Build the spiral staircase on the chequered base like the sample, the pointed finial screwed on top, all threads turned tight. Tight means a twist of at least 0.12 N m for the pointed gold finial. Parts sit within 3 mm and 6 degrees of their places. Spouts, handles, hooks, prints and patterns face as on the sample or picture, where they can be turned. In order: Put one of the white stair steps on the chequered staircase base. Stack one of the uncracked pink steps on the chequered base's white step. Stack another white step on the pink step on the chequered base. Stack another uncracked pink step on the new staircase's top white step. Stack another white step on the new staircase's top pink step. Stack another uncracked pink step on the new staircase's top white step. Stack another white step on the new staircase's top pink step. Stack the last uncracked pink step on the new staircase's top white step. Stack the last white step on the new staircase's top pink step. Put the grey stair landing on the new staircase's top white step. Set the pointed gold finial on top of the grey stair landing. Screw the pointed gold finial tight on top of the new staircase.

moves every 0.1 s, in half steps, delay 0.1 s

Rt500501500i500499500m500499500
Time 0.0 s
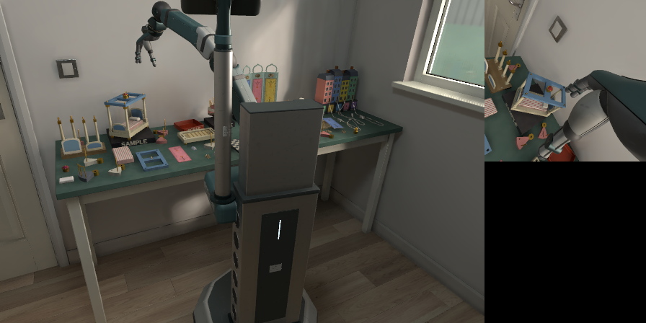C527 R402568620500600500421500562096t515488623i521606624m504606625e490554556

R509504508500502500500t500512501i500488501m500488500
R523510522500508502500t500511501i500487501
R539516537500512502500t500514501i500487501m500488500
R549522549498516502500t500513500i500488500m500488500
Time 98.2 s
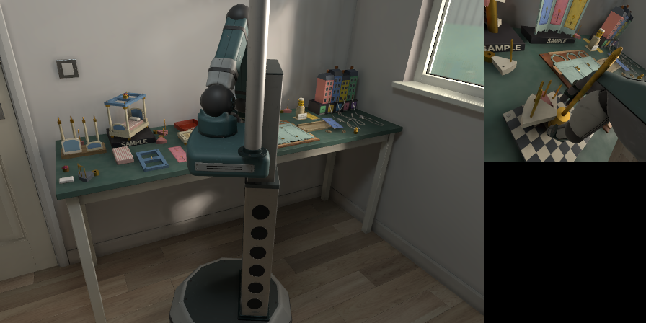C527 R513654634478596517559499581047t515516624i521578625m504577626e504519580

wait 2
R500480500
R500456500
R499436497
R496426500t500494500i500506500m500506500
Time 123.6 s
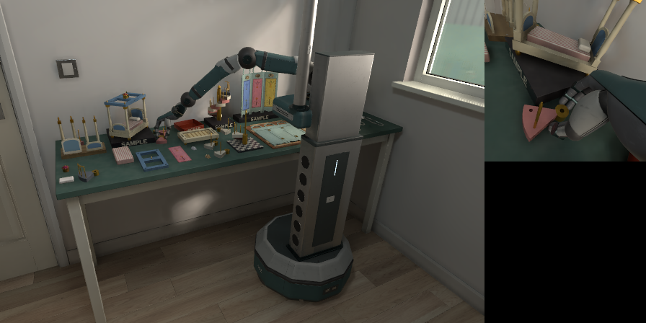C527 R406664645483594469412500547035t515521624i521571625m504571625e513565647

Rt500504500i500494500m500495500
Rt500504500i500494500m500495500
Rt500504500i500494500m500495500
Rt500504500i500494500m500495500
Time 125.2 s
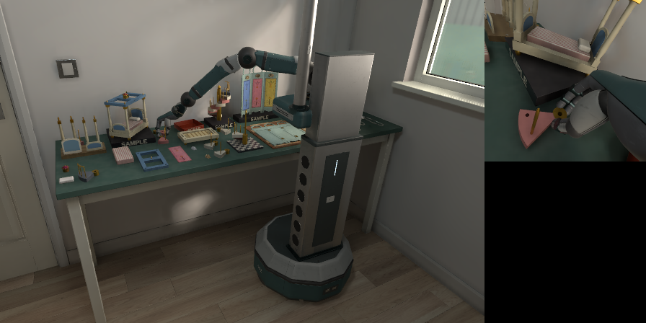C527 R406664645483594469412500547017t514528624i522561626m504559625e513564647

R501440504
R505432526500504500500
R510430548500508500500
R515430565500510500500t505523493i497482493
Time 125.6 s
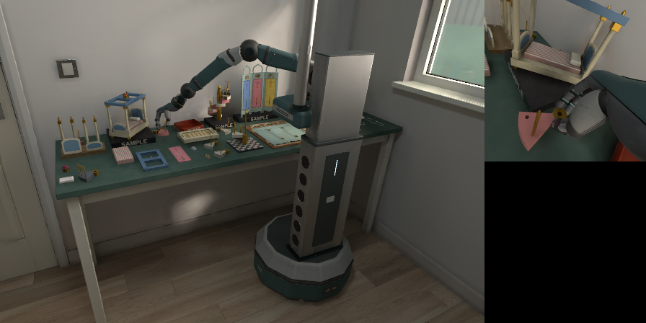C527 R406652648482593469413500548017t514528624i523560626m504559625e516555648

R518432575500512500500t505524492i497482492m500493497
R520436581499512498500
R522438584500512497500m501494497
R525438584500512500500
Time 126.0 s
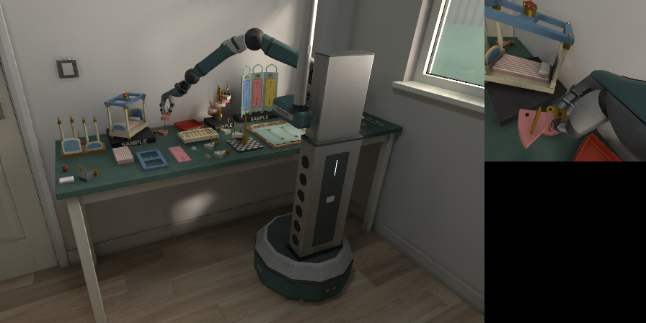C527 R410637664480593470417500556017t515527624i521561626m503558625e521543654

R528438582500514500500
R534438580500514500500
R542440576500512500500
R557444567502512499500
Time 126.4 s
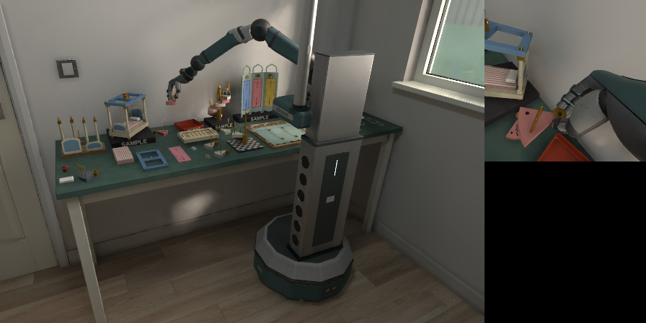C527 R416623681477593473423500564017t515528624i521561626m504559625e528534661

R572446556502512499500
R579446550500512500500
R581446546500512500500
R584446543500510497500
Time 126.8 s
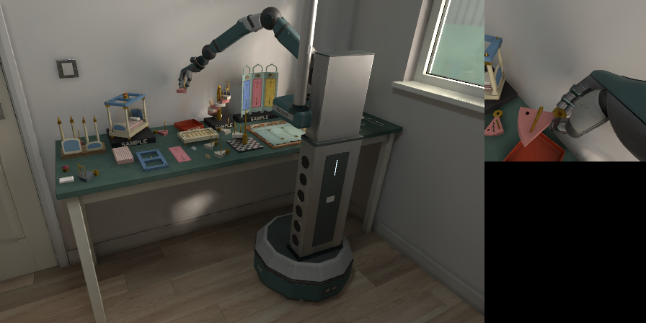C527 R430611694474593475429499571017t515528624i521561626m504559625e540521663

R583446542500510497500
R580444541499512498500
R580444544500514500500
R583454547500514500500
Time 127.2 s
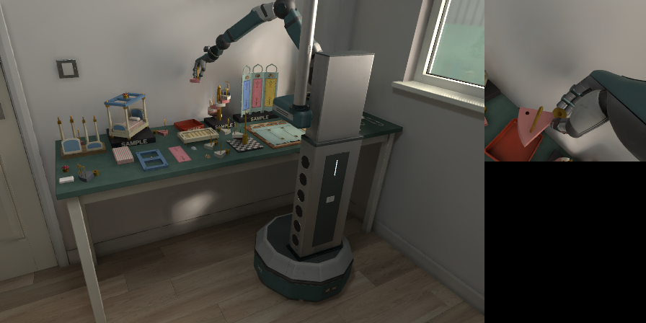C527 R448599703472593477436500577017t515528624i521561626m504559625e554509663

R588468548500514497500i499481492m500495498
R593476547500516497500
R595480547500518500500
R593482551500518500500
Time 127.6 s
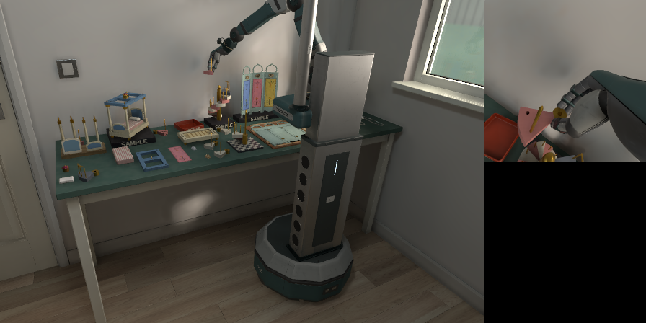C527 R467591714470593481445499584017t515528624i520561626m504559625e568502660

R590482557500518497500
R591480558499520498500
R593480557500522500500
R594484556500522500500
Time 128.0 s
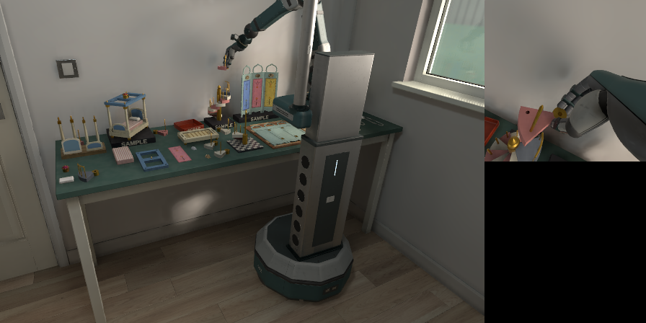C527 R487587725467593485458500591017t515528624i520561626m504559625e580499657

R593488557500522497500
R594494559500522497500
R594496559502522499500
R594498559502524499500
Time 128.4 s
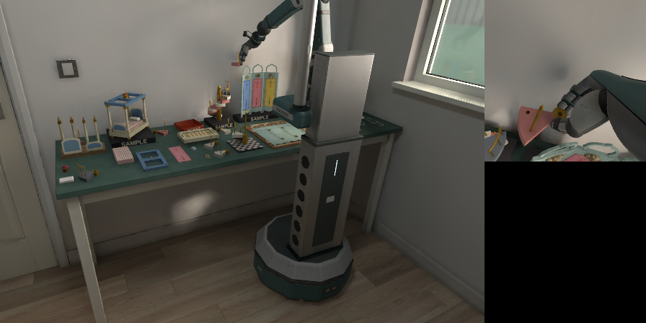C527 R507584737465593491474500597017t515528624i520561626m504559625e587497654

R594500561500524500500
R594502561500524500500
R594500561502524499500t501524492i500480492
R595500560502524499500
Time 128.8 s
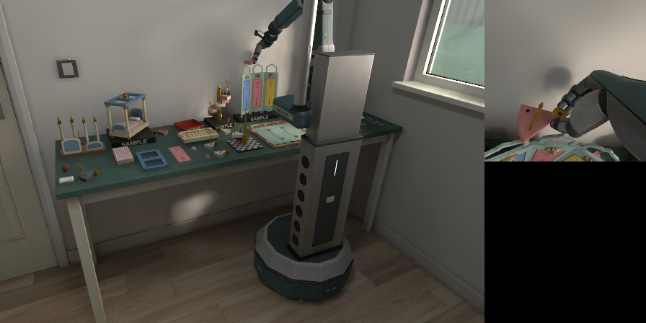C527 R526584749464593497492500600017t516528624i520561626m504558625e590497654

R597500559499524498500
R598502558499524498500
R599500555502524499500
R600500554502522499500
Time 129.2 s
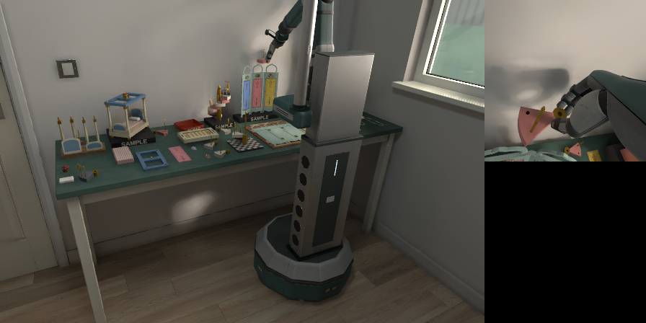C527 R546584761464593503510500600017t515528624i521561626m504559625e592497656

R599500555502522499500
R597502556502522499500
R597504556500522500500
R600504554500522500500
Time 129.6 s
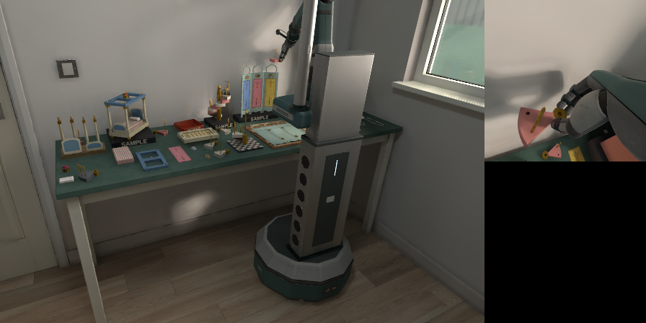C527 R566584773466593510527499596017t514528624i521561626m504559625e594498661

R602504550502520499500
R601504545502520499500
R603504541500520500500
R606504529500520500500
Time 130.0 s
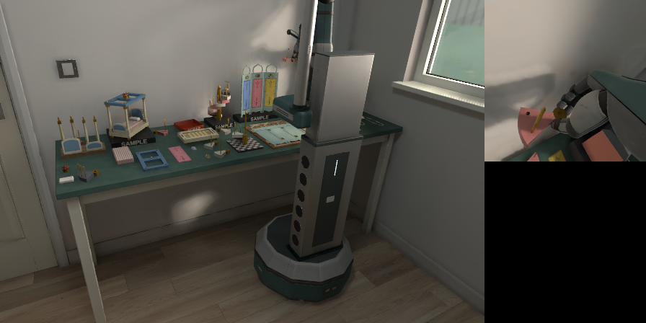C527 R587585784468593515541500591017t514528624i521561626m504559625e596499668

R607504510502520499500
R608504489502520499500
R607504472500522500500
R604504464500522500500
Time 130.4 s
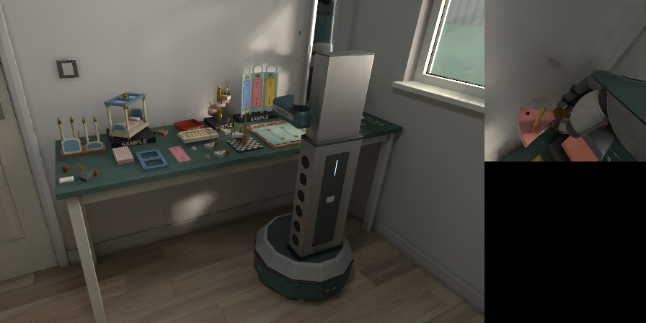C527 R610586786471593520555499584017t514528624i521561626m504559625e601500671

R603504460502522499500
R601504454499522498500
R599504451499520498500
R597504445499522498500
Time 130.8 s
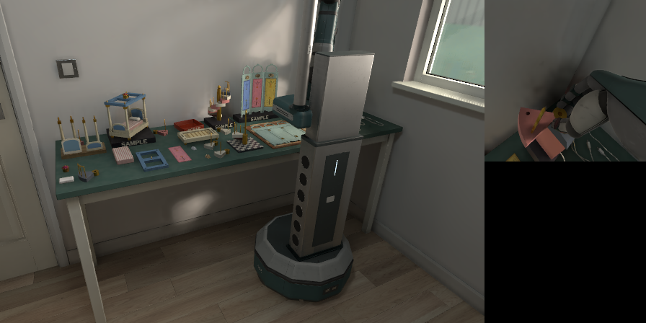C527 R632587778474593525568500573017t514528624i521561626m504559625e604499667

R594506442500522500500
R592508439500522500500t504524493m500496499
R588512434499522498500
R585514431499522498500
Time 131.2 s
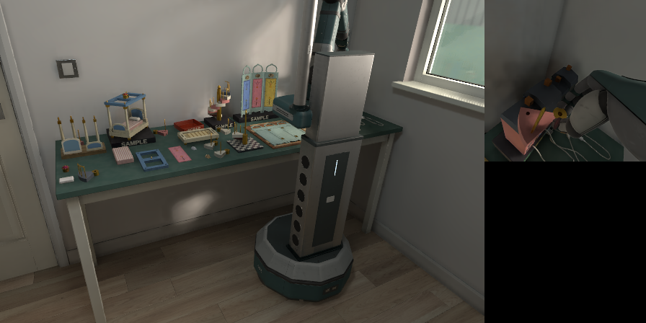C527 R652588766479593529579500561017t514528624i521561626m504559625e606498662

R580516427500522500500
R578518424500522500500
R575518421499524498500
R572518416499524498500
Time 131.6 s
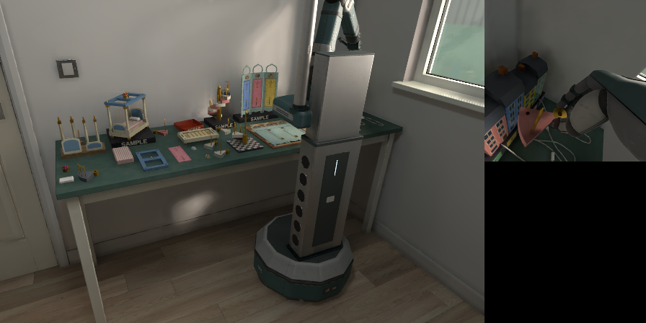C527 R669591751484593532589499546017t515528625i521561626m503559625e608498658

R568518414499524498500
R562518411499524498500
R560520408499524498500
R554520404499524498500
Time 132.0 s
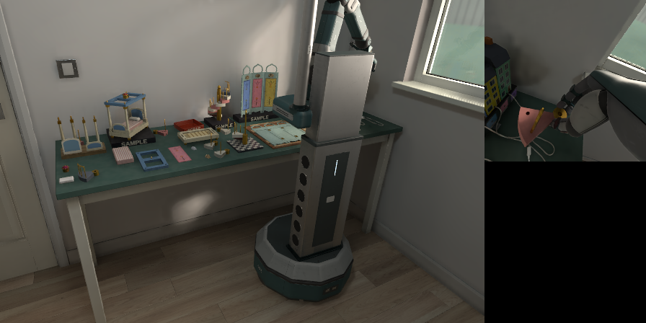C527 R683596733490593534595499530017t515528625i521561626m503559625e609497654

R548518409500522500500
R530510441500514500500
R512504476
hold
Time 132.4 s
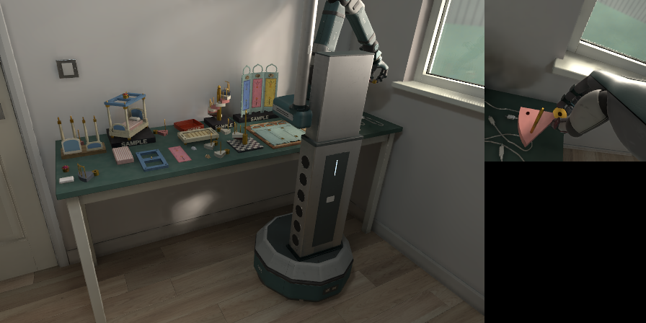C527 R692599716496593536599499515017t515528625i521561626m503559625e609497651

hold
R502500499500500500500
hold
hold
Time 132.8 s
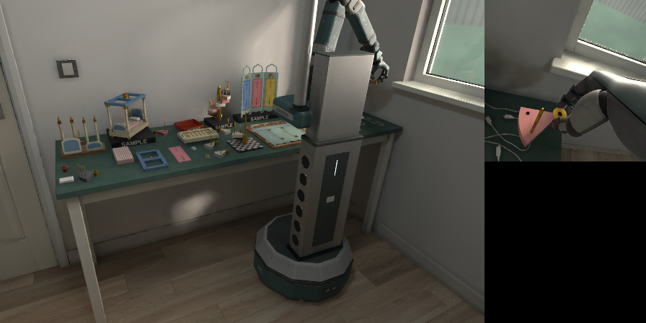C527 R693599715496593535599499515017t515528625i521561626m503559625e609497651

R502500499
hold
hold
hold
R515508458500510500500
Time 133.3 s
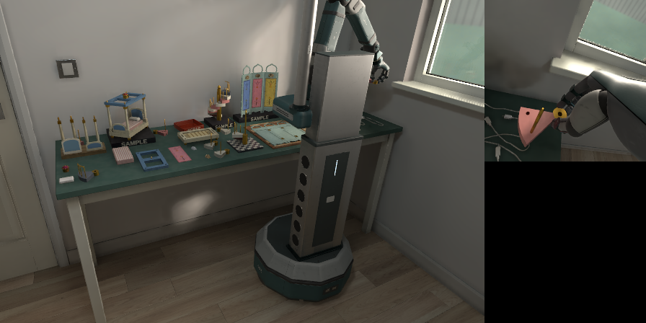C527 R693599715496594535599499515017t515528625i521561626m503559625e610497651

R529516417500522500500t504524492i499479491
R531518400500526500500
R528520397500526500500
R524520397497524500500
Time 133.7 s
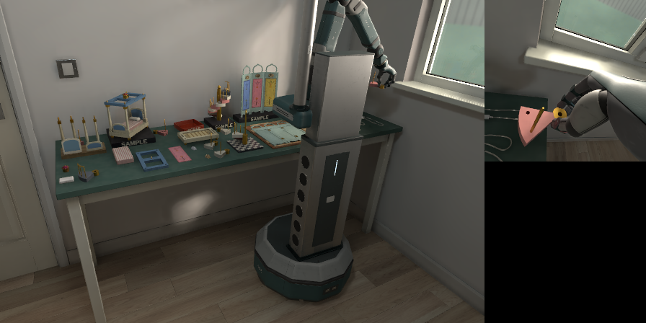C527 R699603699501593536600499500017t515528625i520561626m503559625e609497649

R518518400497524500500
R511516410500522500500
R506514424500518500500
R506510442499514498500
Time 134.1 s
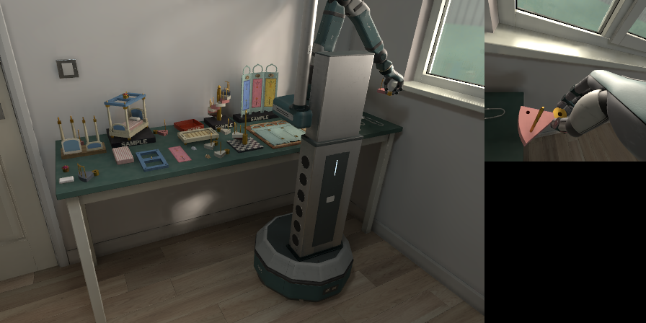C527 R702606680507593535599499483017t515528625i520561626m503559625e609497647

R502508458498510501500
R502504476
hold
R500500497499500498500
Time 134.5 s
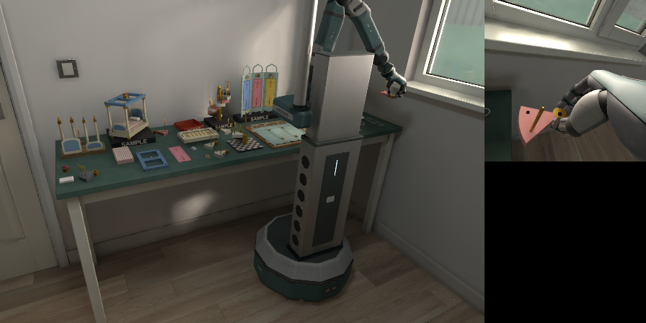C527 R702608673509594534597499477017t515528625i520561626m503559625e609497646

hold
hold
B499500500
B491500502
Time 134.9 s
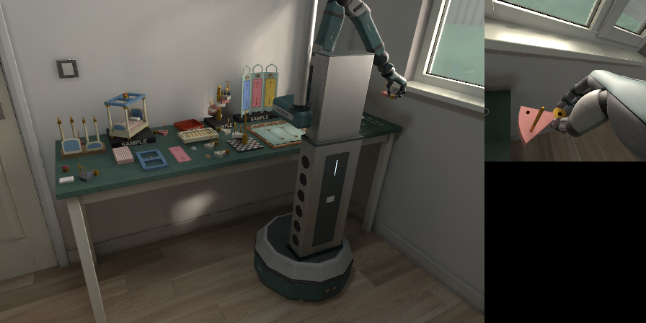C527 R703608672509594534597499477017t515528625i520561626m503559625e609497645

B476500507
B461500513
Rt502524492m501497499 B452499516
R502500499 B451499517
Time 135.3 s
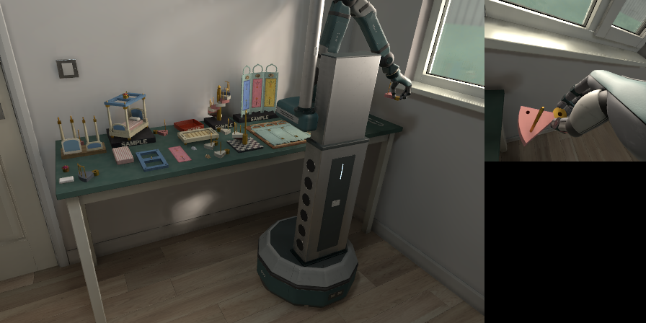C527 R707608663509594534598499480017t515528625i520561626m503559625e613497637

B458499514
B471500509
B487500504
B495500504
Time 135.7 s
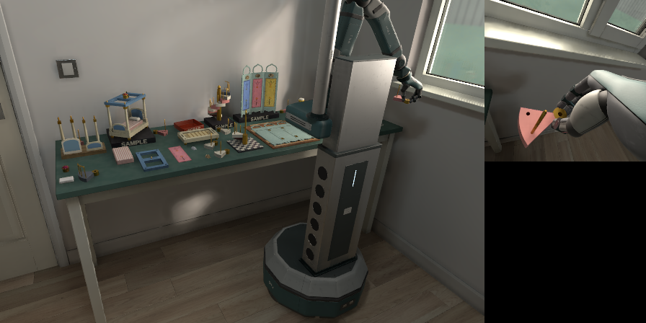C527 R713608652507594535599499483017t514528625i520561626m504559626e621497621

B492500510
B483500518
B475499527
B468499535
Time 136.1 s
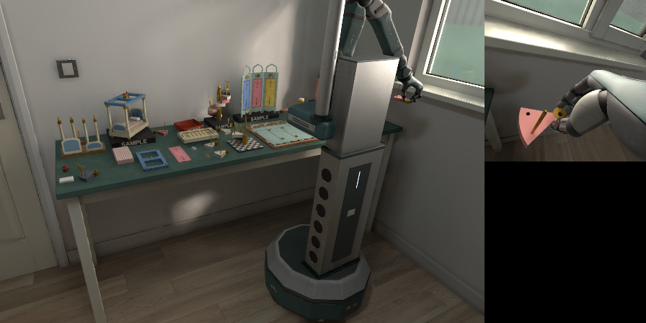C527 R713608652506594535599499487017t514528625i520561626m504559626e622497617

R499500503 B462498540
B456498546
B450498552
B445497558
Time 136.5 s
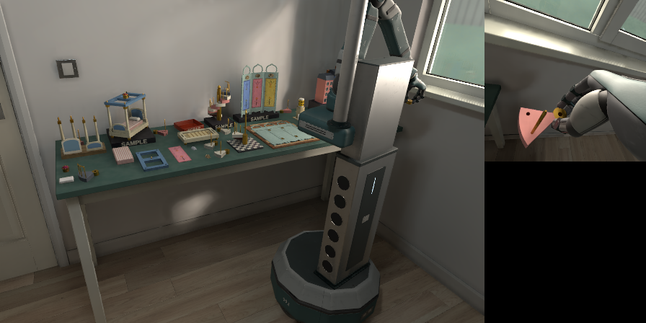C527 R715608650501594535600499501017t514528625i520561626m504559626e629497604

Rt505524492 B440496564
B436496567
R500500500 B434496568
B432495572
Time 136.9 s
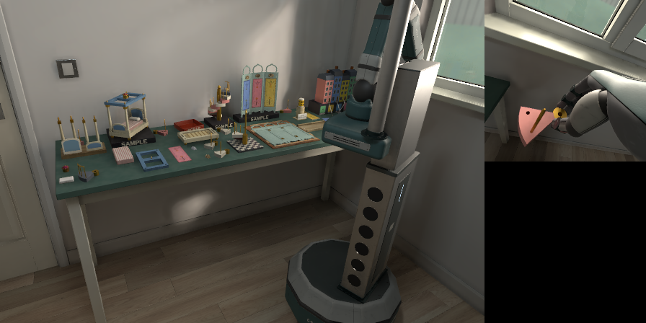C527 R719608646494594535598499521017t515528625i520561626m504559626e644497585

R498500502500500500500 B430495574
B429495574
B430495574
B431495573
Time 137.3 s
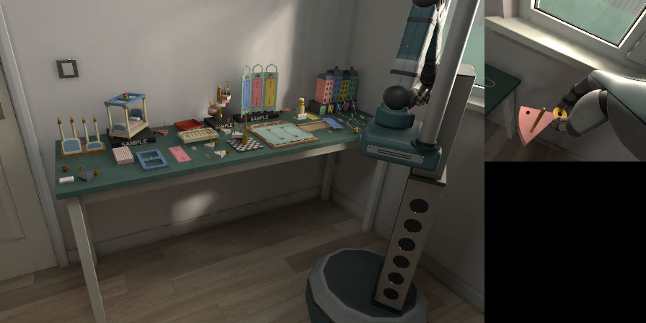C527 R724608643486594533590499543017t515528625i520561626m504559625e665497567

B433495570
B435495567
B439496563
R500500502 B443496559
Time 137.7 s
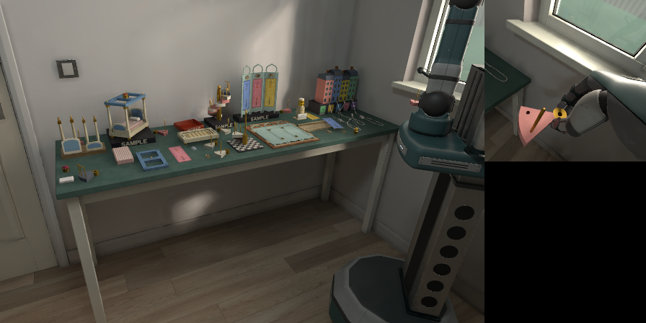C527 R730608642479594529579499561017t515528625i520561626m504559625e689497554

B447496555
B452497549
B458497542
B465498536
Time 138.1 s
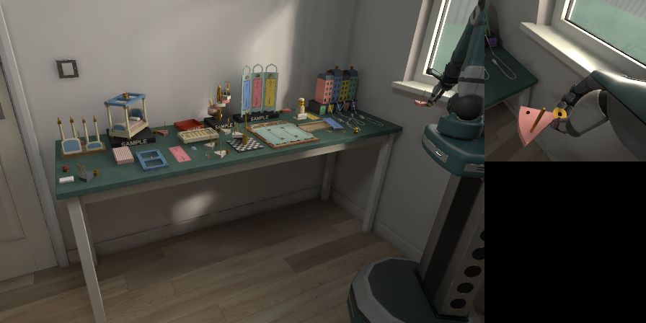C527 R735608642475594525568499574017t515528625i520561626m504559625e710497548

B472498527
B479499519
R500498500 B486499512
B494499506
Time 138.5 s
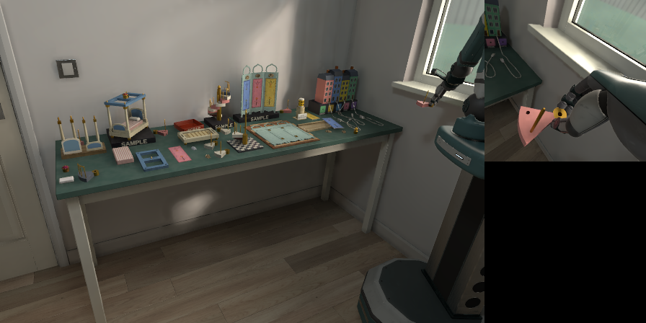C527 R737608642473594523561499579017t515528625i520561626m504559625e722497546

hold
hold
R500500500
hold
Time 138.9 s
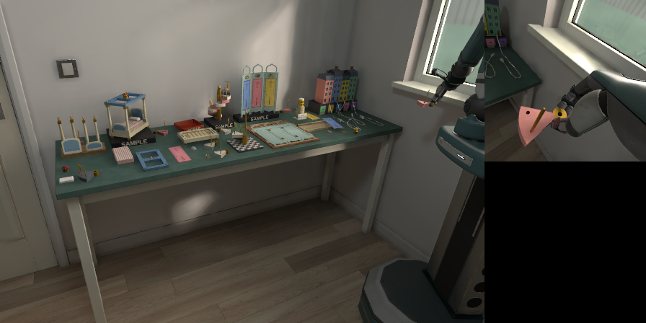C527 R738608642473594523561499579017t515528625i520561626m504559625e724497546

hold
hold
hold
hold
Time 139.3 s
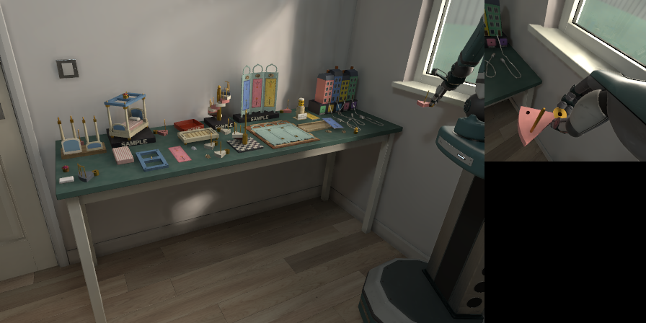C527 R737608642473594522561499580017t515528625i520561626m504559625e723497546

Rt503524492 B501500500
B504500500
B508500500
B514500502
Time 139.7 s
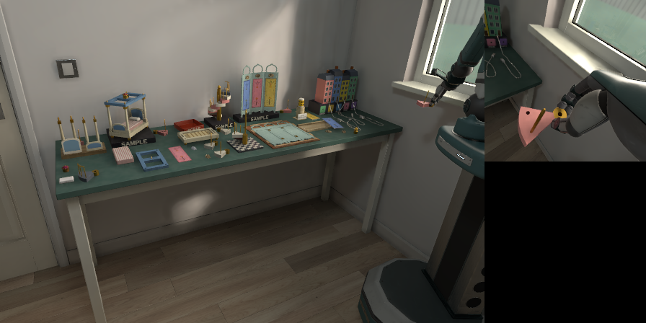C527 R737608642473594523561499579017t515528625i520561626m504559626e723497546

B520500504
B525500506
B530501507
B535501508
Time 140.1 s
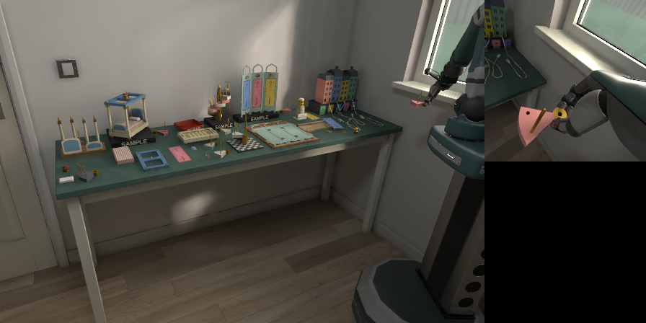C527 R728608642473594523562499579017t515528625i520561626m504559626e715497546

B540501507
B545501506
B549501506
B553501506
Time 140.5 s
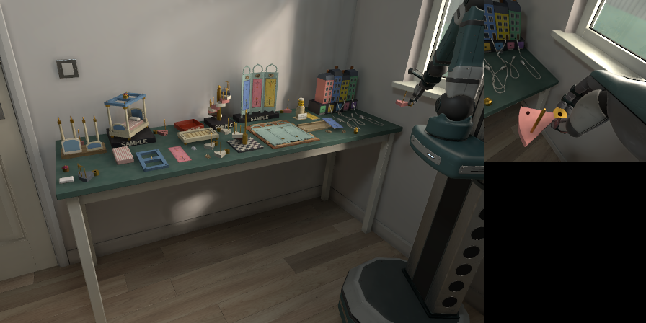C527 R709608642473594522561499579017t515528625i520561626m504559626e697497546

B556502505
B560502504
B563501501
B565501500
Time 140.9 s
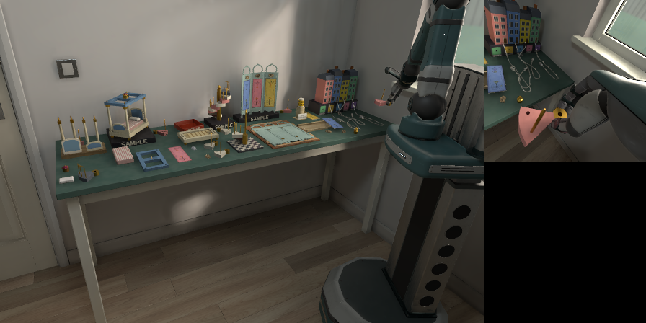C527 R682608641472594522560499580017t515528625i520561626m504559626e672497545

B567501501
B570501501
B571501500
B572501500
